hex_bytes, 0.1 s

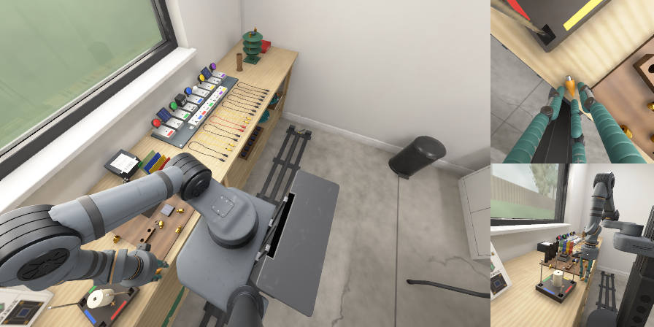R -339 824 15, 1 100 -1, -88 1 47, 34. Base. Camera 839, 0 85 53, 100 0 0

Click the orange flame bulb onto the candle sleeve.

800800800800800800FFF800800800
